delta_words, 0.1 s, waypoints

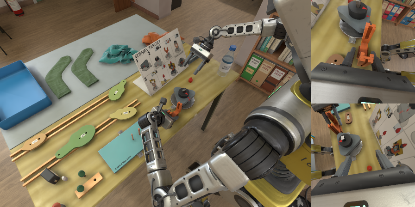R 188 646 704, -52 77 -38, -60 0 80, 71. L 84 739 467, 56 63 54, 70 0 -72, 44. Base. Camera 774, 0 81 59, 100 0 0

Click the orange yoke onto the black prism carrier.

R right 9 up 3 away 23 cw 5 L up 1 tipaway 0 B500500500
